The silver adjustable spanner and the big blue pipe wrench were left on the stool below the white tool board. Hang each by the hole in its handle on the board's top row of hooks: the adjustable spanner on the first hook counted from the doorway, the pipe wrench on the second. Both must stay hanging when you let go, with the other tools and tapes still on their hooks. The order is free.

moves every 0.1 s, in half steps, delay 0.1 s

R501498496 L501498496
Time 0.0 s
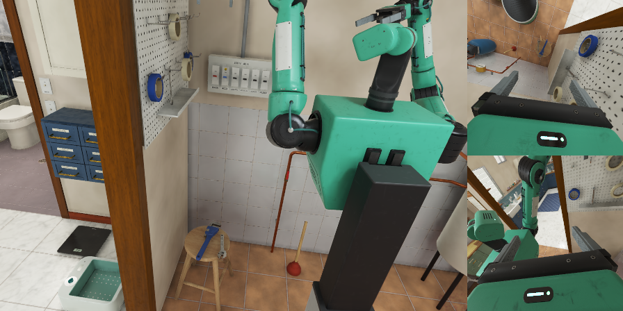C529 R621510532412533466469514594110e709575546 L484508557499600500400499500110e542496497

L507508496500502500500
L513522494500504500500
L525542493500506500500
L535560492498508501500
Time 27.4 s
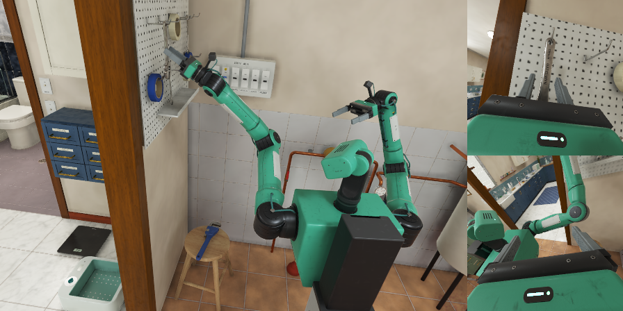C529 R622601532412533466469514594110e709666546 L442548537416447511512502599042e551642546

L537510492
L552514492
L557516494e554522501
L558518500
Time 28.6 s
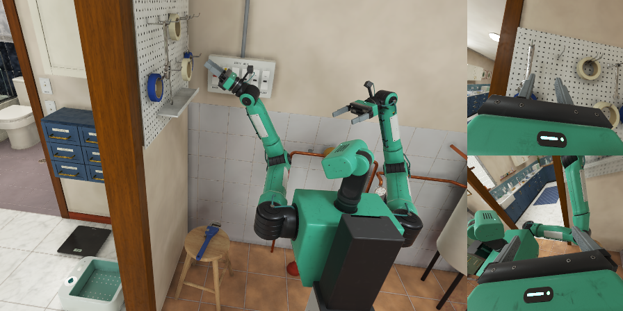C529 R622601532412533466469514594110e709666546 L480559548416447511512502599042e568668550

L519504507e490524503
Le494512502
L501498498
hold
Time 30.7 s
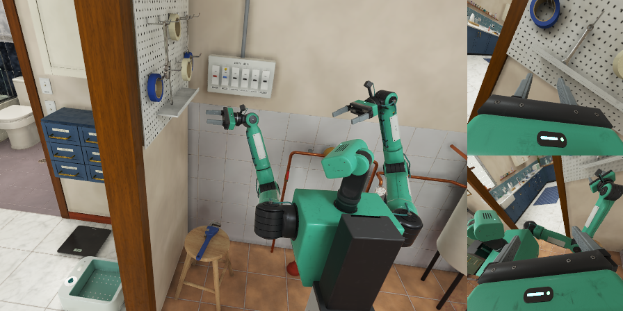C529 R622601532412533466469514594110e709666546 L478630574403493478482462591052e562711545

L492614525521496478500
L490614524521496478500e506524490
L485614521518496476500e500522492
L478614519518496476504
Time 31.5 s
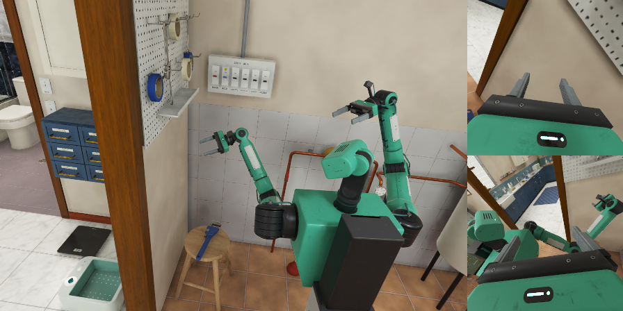C529 R622601532412533466469514594110e709666546 L472679584409531474460448576064e564720541

L477612513519496472500
L477614513519498472505
L479614512521498471500
L481614514522498469500
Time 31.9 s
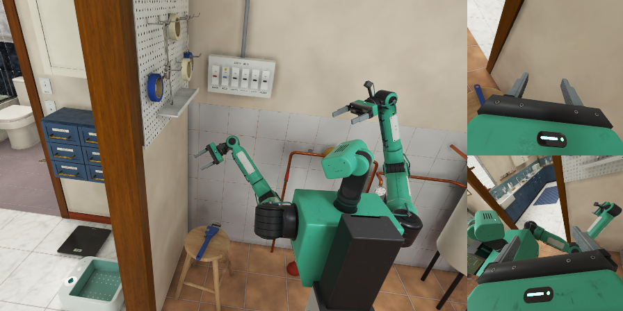C529 R622601532412533466469514594110e709666546 L467704588418553477447448567069e564722540

L485616513522498469500
L489616512522498469505e488512495
L494616510522498469500
L498614509524498468500
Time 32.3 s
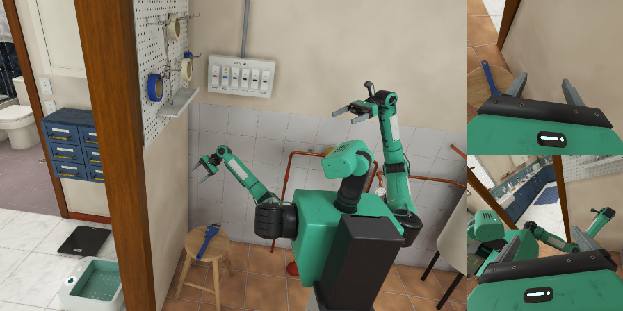C529 R622601532412533466469514594110e709666546 L464729591433572485435451558074e563724539

L505614509524498466500
L508614508524498466505
L510610507522498469500
L514610506522498469500e488520489
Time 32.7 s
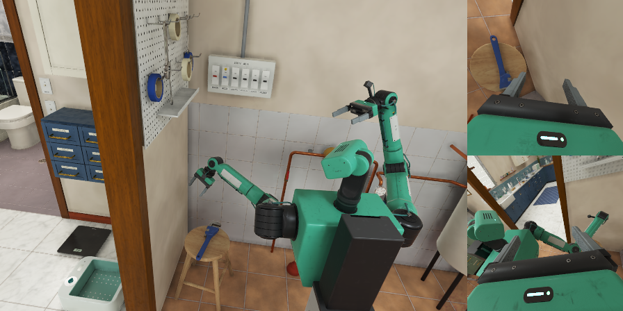C529 R622601532412533466469514594110e709666546 L464754593452588498423459549079e561726538

L520610505524498468500e488524487
L523610502524498468505
L525604499525498470500
L529604498525496470500
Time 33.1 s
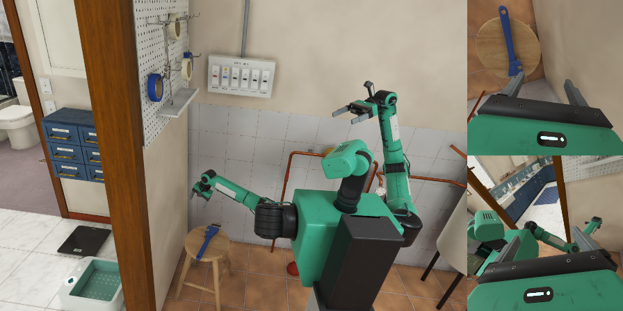C529 R622601532412533466469514594110e709666546 L468778594474596513414471541084e560730536

L534602497527496470500
L538602494527496470505
L539598491525496472500e490534478
L543596490525496472500e489532476
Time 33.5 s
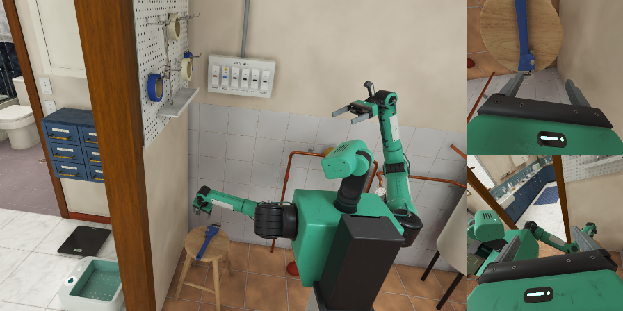C529 R622601532412533466469514594110e709666546 L475800594494595530407484534089e558735533

L540586487524496475500e489514491
L533570491521496478503e485494506
L525552493514498484500e482488511
L517532495509498489500e485486513
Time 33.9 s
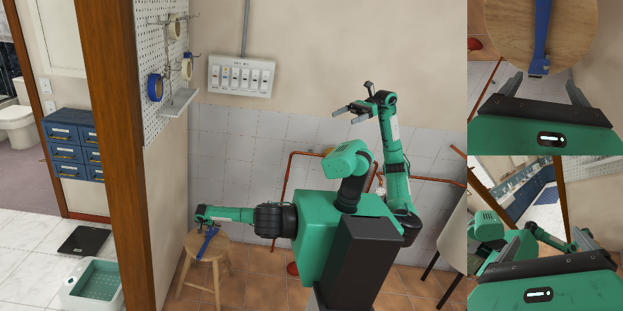C529 R622601531412533466469514594110e709666546 L483819592511588546405496529092e556738531

L510514497e490490509
hold
hold
hold
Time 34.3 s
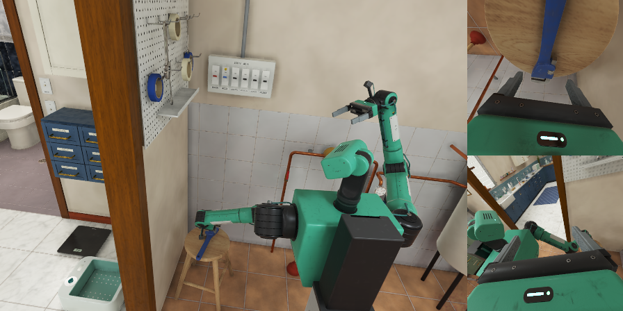C529 R622601532412533466469514594110e709666546 L486824591514586549404500529092e555736532

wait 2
L503510503502500499500e487494506
L505526511e477488508
L507538517e469490509
L507546519e464496504
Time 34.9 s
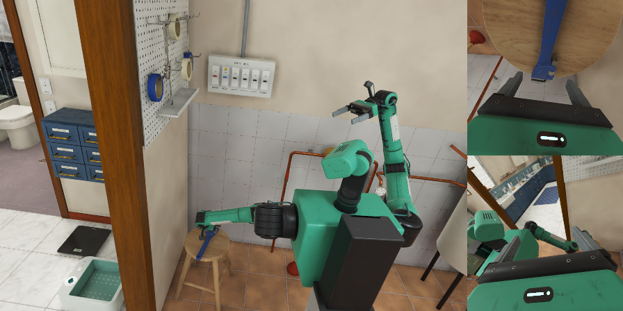C529 R622601531412533466469514594110e709666546 L486827592515585550404500529092e553735533

L507540519
L507532517
L506528515
L504526513
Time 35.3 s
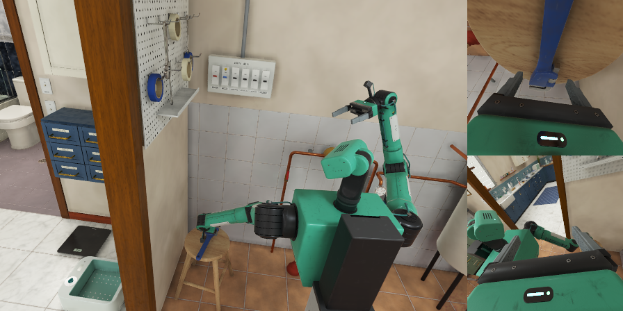C529 R622601532412533466469514594110e709666546 L488836597515585550404500529092e547735533

L504526513e467506495
L506526515e462502498
L504522515e463504494
L503518512e470510490
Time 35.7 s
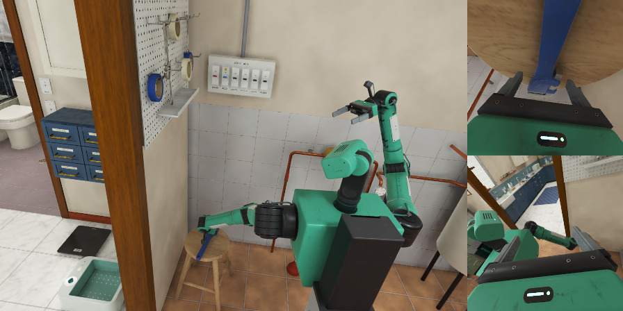C529 R622601532412533466469514594110e709666546 L489841600515585550404500529092e541737532

L501510504
hold
hold
L501496498500500500460
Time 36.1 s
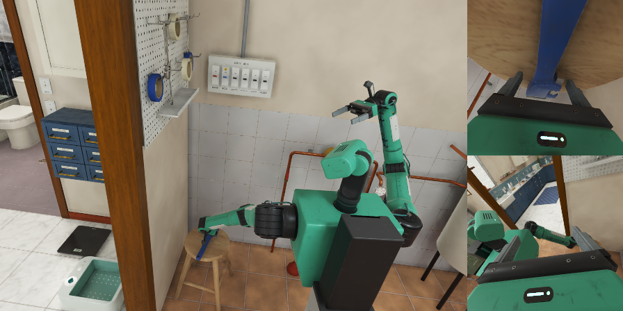C529 R621601532412533466469514594110e709666546 L489845602515585550404500529092e537738531

L502496499500500500460
L502498499502500499460
L500498500502500499490
L500498500500500500490
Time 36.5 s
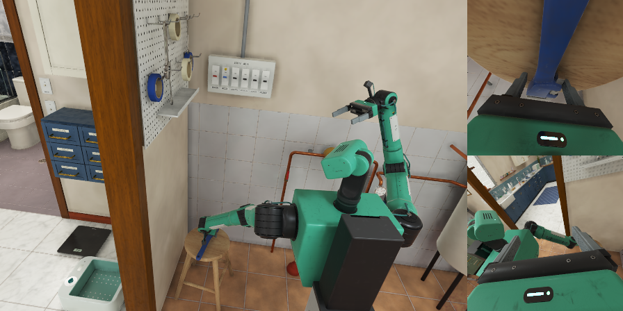C529 R622601531412533466469514594110e709666546 L489845602515585550404500529074e538738531

L499498498500500500490
hold
hold
hold
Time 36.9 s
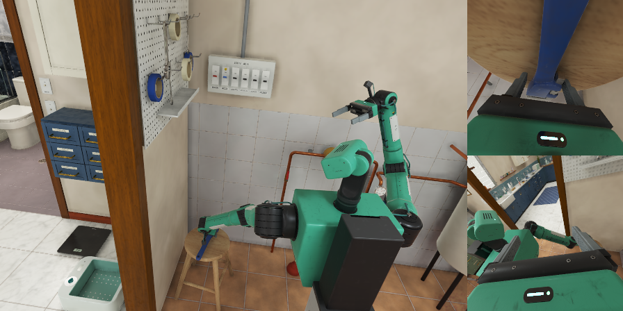C529 R622601532412533466469514594110e709666546 L489845602515585550404500528074e537738531

hold
L500496500
R501490496e498494501 L500490500e493494498
R501480496e498484501 L500478500e493484498
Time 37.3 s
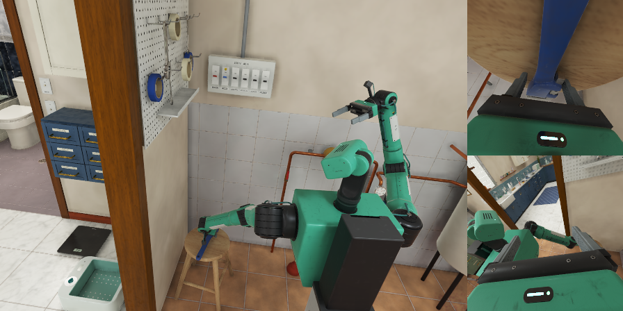C529 R622601532412533466469514594110e709666546 L489845602515586550404500528074e537738531

R501470496e500476500 L500464500e493472498
R503464495e500468500 L501454498e496462499
R503456495e500460500 L501442496e503454503
R503448495e496454501 L501436496e506450507
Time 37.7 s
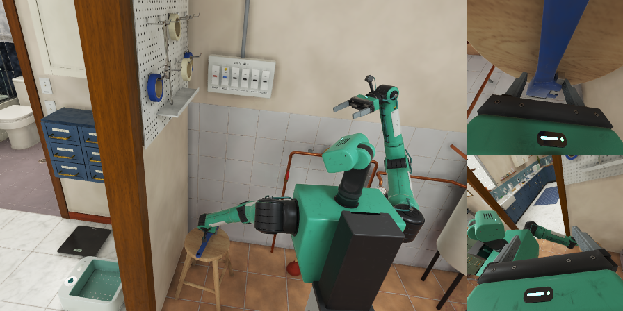C529 R621594532412533466469514594110e709660546 L489839602515585550404500528074e537732531

R503442497e496450501 L499434498e506448507
R503448495e496454501 L502442499e501452504
R501454496e498460501 L502448499e498456501
R501456496e500460500 L501448498e498456499
